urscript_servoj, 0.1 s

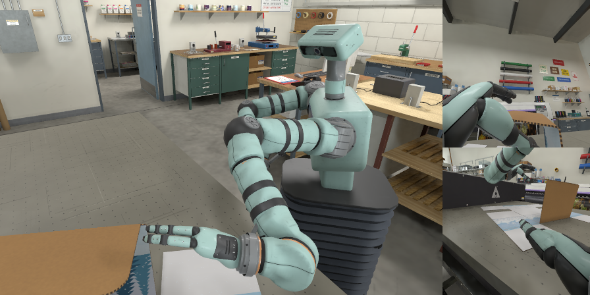R joints 88 5 -83 100 -137 32 -105, 219 287 78, -54 43 -72, 51 85 12, 24, tips 47 87 62, 22 119 83, 4 129 86. L joints 102 57 123 93 108 146 52, 375 683 274, 93 -20 -31, -37 -62 -69, 81, tips 13 11 103, 18 -89 104, 3 -89 105. Torso joints 253. Camera 220 1012 616, 19 -88 -44, -98 -21 1
servoj([1.5393, 0.0951, -1.4457, 1.7373, -2.3961, 0.5585, -1.8394]) # right
rq_move(178) # right
set_thumb([0.047, 0.087, 0.062]) # right
set_index([0.022, 0.119, 0.083]) # right
set_middle([0.004, 0.129, 0.086]) # right
servoj([1.7889, 0.9879, 2.1389, 1.6195, 1.8889, 2.5466, 0.9141]) # left
rq_move(0) # left
set_thumb([0.013, 0.011, 0.103]) # left
set_index([0.018, -0.089, 0.104]) # left
set_middle([0.003, -0.089, 0.105]) # left
set_torso([0.253])

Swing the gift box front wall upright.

halt
